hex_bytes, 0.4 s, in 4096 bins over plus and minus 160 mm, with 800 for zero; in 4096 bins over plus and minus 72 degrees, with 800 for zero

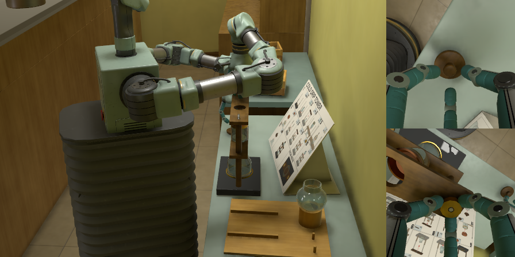R 145 637 1660, -1 100 0, 11 0 99, 25, tips 0 -20 146, 18 10 147, -18 11 147. L 140 870 1948, 0 100 0, 52 0 86, 34, tips 0 25 146, 21 -13 146, -22 -13 147. Base. Camera 933, -2 42 91, 100 4 0

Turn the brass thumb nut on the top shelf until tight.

801804804800800800BF38007C68058388288047B482D807800800800800800800C29800800800800800800800800800800800800
